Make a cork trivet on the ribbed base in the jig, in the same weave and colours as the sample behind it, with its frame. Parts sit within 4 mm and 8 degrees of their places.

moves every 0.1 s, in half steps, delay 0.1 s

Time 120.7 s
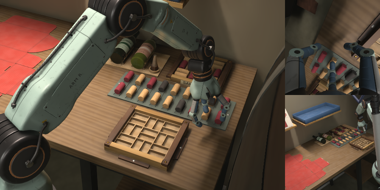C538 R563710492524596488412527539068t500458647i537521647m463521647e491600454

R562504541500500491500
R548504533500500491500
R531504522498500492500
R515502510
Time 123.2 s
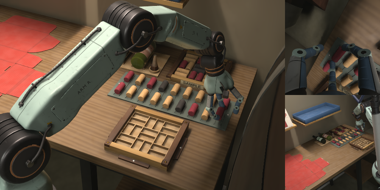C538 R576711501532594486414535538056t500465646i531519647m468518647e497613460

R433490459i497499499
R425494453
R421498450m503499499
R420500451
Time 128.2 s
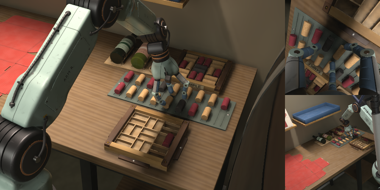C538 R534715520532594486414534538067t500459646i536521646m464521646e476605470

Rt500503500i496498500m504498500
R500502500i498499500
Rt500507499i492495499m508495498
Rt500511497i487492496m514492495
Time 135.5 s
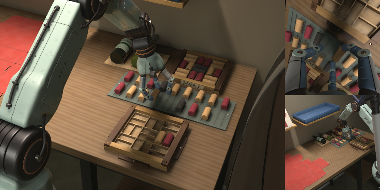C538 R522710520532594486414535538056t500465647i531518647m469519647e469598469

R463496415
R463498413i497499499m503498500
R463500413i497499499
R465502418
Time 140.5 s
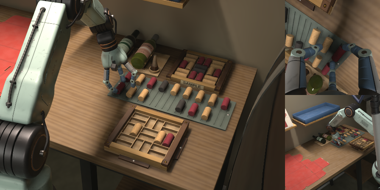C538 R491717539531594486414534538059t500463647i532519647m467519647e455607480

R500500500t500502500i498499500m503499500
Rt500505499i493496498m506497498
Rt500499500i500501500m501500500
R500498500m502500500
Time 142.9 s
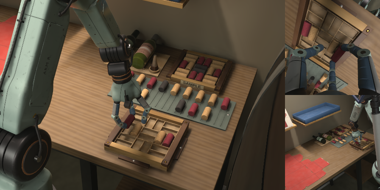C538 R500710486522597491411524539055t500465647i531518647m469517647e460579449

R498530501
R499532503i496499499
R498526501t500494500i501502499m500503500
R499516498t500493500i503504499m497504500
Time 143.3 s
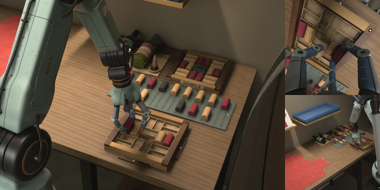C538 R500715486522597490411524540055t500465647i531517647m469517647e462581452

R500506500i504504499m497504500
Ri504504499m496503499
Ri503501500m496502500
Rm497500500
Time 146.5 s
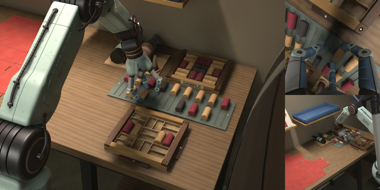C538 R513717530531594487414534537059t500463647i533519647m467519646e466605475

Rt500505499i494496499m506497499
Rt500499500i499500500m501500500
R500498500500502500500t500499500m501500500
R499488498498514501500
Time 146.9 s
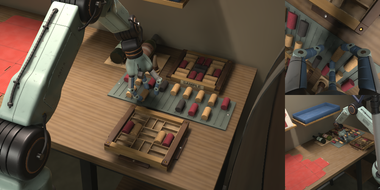C538 R513717530531594486414534538054t500466646i531517647m469517646e466605475

R498476497497526502500m502500500
R498470492497532502500
R496470484497536502500i498501500
R491478468497538502500m503500500
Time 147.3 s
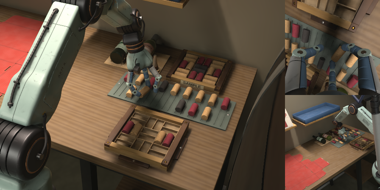C538 R512712528527594479423534553055t500465646i531517647m468518647e466605475

R487486457495538503500
R486492446496538505500
R484498440497538504500i497499500
R483500438497538504500m503500500
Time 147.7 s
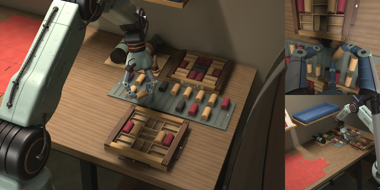C538 R509709517517594470440534573055t500465646i531518647m469518647e467602472

R483498438496538505500i497499499
R483498438497538506500i497499499
R482500439498538505500m504499499
R483500438498538505500i497499499
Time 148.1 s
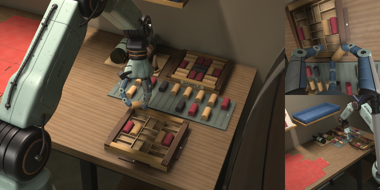C538 R505709503504594465463534587055t500465646i531518647m469518647e469597467

R483500438498538505500
R483500438498536505500m504499499
R482500439498536505500
R483500441498538505500i496500499
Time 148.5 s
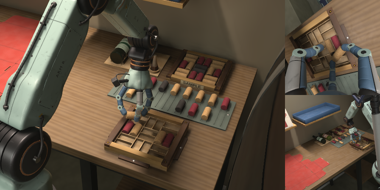C538 R501709489491593465488534593055t500465646i531517647m469518647e471592461

R483500441500538504500m504499499
R485500444500536504500
R486500451500538504500
R488500463501538506500i495499499
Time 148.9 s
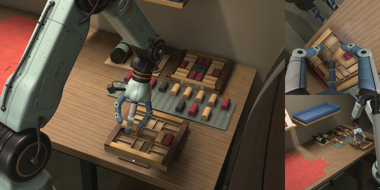C538 R497709477478593470514533593055t500465646i531518646m469518647e472587454

R492498474501534506500
R496500489499520503500
hold
R500500500500502500500
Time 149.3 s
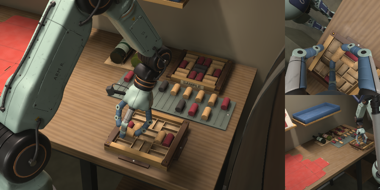C538 R496709472470592476532534589054t500465646i531517646m469517647e474585449

Ri495500500
R500500500
hold
Ri494499499
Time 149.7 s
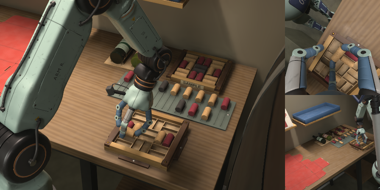C538 R496709472470592476532534589055t500465646i531518647m469517647e474585449

Rm505499499
R500506500
R500518500499498498500
R499526503
R499528503499498498500
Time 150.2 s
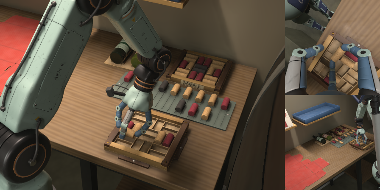C538 R496711472470592476532534589054t500465646i531518647m469517647e475586450

R500522500t500493500i501502499m498503499
R499512498i502503499m497504499
R500504500i503504499m497504499
Ri503503499m497503500
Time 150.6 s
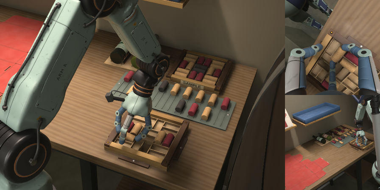C538 R495715473471592475531534589060t500460646i532519646m468519646e476588453

Ri503501500m497501500
Ri503500500
Rm498499501
R500498500500506500500i502500501
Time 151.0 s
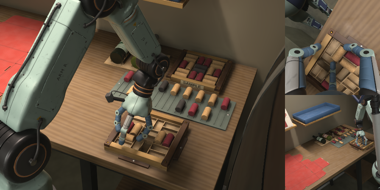C538 R496716473471592475531534589067t500458646i535521646m465522646e476588453

R498490501496516500500i502500501
R498480505493526499500
R499478514491534500500
R501482527492538502500
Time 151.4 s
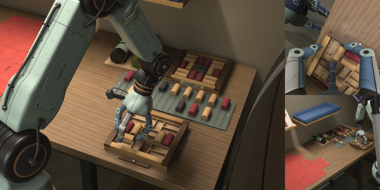C538 R495713473469592476541536584068t500458646i537521647m463521647e476587452

R505488550492536502500
R507492569490536503500
R508496580491538505500
R511498585493538504500
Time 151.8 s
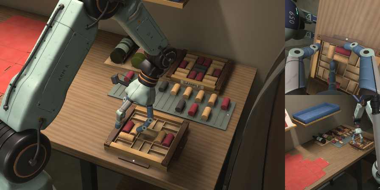C538 R496710484461590479562542566068t500458646i537521647m463521647e478591455

R512500587493536504500
R511500588494536506500
R512502587495538507500
R512502587495538507500
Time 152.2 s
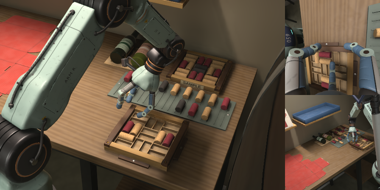C538 R498709503453587486576548543068t500458646i537521647m463521647e482600462

R512500587495538507500
R512500587495538507500
R514500586497536506500
R515502588497538506500
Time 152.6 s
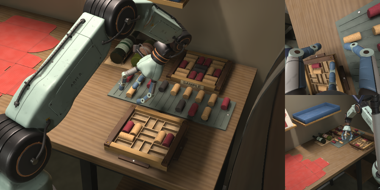C538 R500709523446584496582554517068t500458646i537521647m463521647e486612469

R515502588498538508500
R515504583498538508500
R514506577500538509500
R512506567500538509500
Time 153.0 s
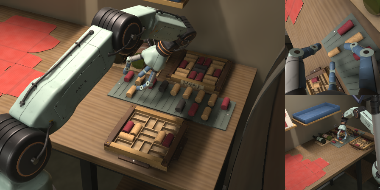C538 R502709543442581509580559492068t500458646i537521647m463521647e489626474

R510506547500538509500
R506504531500532509500
R503502514502518503500
hold
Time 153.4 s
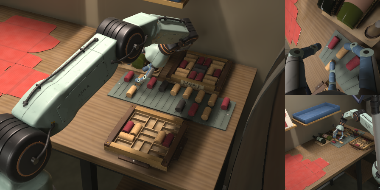C538 R504710554440577524571564471068t500458646i537521647m463521647e491633476

hold
hold
R503516501
R504528503t500505500i495497500m505498500
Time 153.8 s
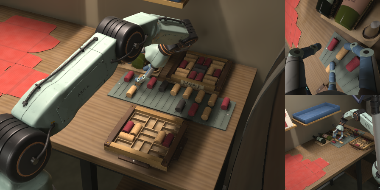C538 R504710555441576526570564469068t500458646i537521647m463521647e491632475

R501526502
R501518502t500505500m505497500
Rt500502500i497498499m503498499
R500502500t500506499i492495498m508495498
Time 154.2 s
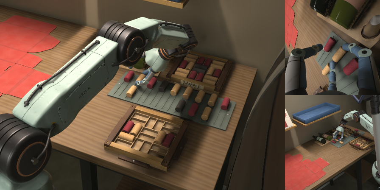C538 R505716555441576526570564470059t500463646i533519647m467519647e492636476

Rt500503500i496498499m504498499
Rt500507498i490495497m510495497
Rt500498501i499501501m500501501
R500498500i499502501
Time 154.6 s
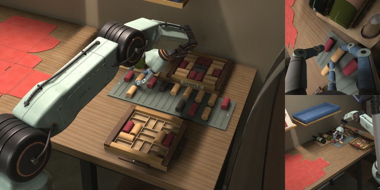C538 R505716555441577526570564470050t500469645i531516646m470516646e492636476

R500486500t500496501m500503501
R499474498499498498500m502502500
R499470489500488496500
R499472478501476493500
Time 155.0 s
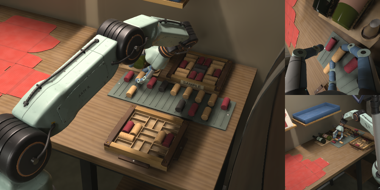C538 R505712555441577525571564471056t500465647i531518647m469518647e491634476

R497478458500468491500i498500499m502500499
R495486438500464488500
R497492426502464487500i497500499m503499499
R497496421503462489500
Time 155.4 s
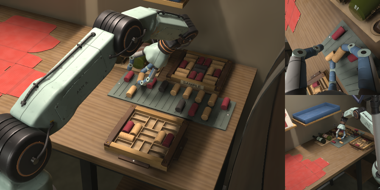C538 R504708544443582512581558490056t500465647i531518647m469519647e490627474

R496500424503462489500
R498500428503462489500i497499499
R498500432503462489500m503499499
R499500434504462491500m503498499
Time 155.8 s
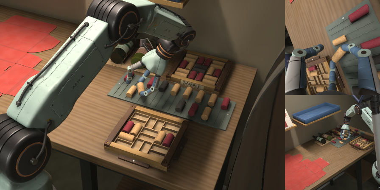C538 R504708527449586499585551516056t500465646i531518647m469518647e487615470

R499500436506464490500
R500502443507464492500i497499500m504499500
R498500448507462492500
R499500453507462492500i496499500
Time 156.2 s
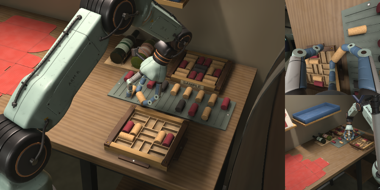C538 R504709513456589491580544542055t500465646i531518647m469517647e485606465

R500500454509462492500m504499499
R501502458510464494500
R501500465509464495500i496499499
R501500469509462495500
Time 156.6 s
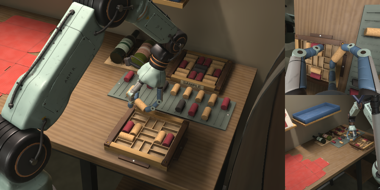C538 R505709503464592487566535566055t500465646i531518647m469517647e482599461

R501500474509464495500m504500499
R503502477511464496500
R504502486512464498500i495499499
R504502491511466499500
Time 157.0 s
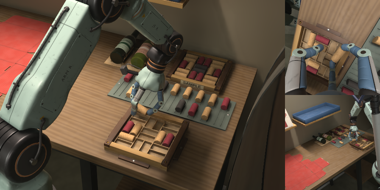C538 R506709498471595486546527585055t500465646i531517647m469517647e479595458

R503500496504478500500
Ri495500499
R500500500500500500500
Rm505500499
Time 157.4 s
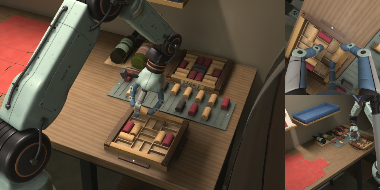C538 R506709497473595485534524591055t500465646i531517647m469517647e479594458

hold
R500502500
R502514503
R503526505501500502500
R502528503
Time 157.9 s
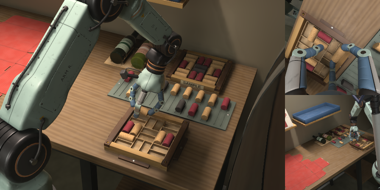C538 R506711497473595485535524591055t500465646i531518647m469518647e479594458

R500526500t500494500i501502499m500503499
R500516500t500493500i502504499m498504500
R500506500i503504499m497504500
R500502500i503503499m497503500
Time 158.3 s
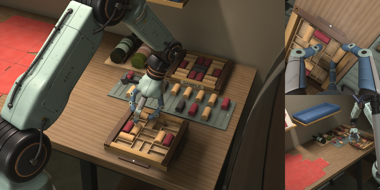C538 R506716498472595486534524591060t500461647i532519646m468520646e481597460

Ri503501500m496501500
Ri503500501
Ri502499501m496500500
R500500500498498501500
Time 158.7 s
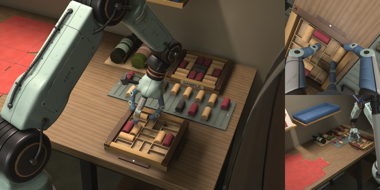C538 R506716498472595486534524591067t500458646i535522646m465521646e481597460

R501492502496488500500
R504482503491476500500
R506478503488468500500m501500500
R513478507485466497500
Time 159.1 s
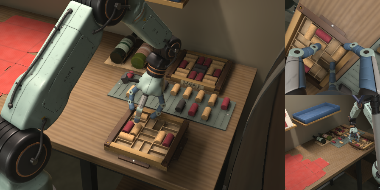C538 R507714498474594480526527593069t500458646i536521647m463521646e480598461

R525482511484464495500
R535490517486464496500
R545496518486464496500
R551498522487464493500
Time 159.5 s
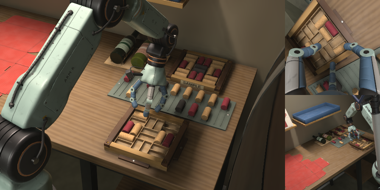C538 R512710500484592464501537593068t500458646i536521647m464521646e480602466

R552500523486466492500
R552500523486464492500
R555500524488464491500
R558498525490464490500
